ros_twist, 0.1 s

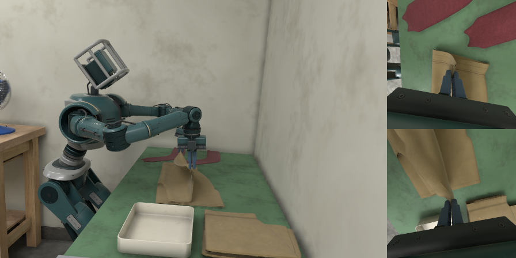R 533 -296 166, 7 1 -100, 100 0 7, 5. L 456 135 104, -24 0 -97, 97 -1 -24, 5. Base. Camera 559 -1478 551, -3 98 -20, 100 4 7

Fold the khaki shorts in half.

right_twist: {linear: {x: -0.106, y: 0.005, z: 0.113}, angular: {x: -0.06, y: -0.29, z: 0.00}}
right_gripper: {position: 0.003}
left_twist: {linear: {x: -0.069, y: 0.004, z: 0.054}, angular: {x: 0.00, y: -0.12, z: 0.01}}
left_gripper: {position: 0.003}
cmd_vel: {linear: {x: 0.000, y: 0.000}, angular: {z: 0.00}}
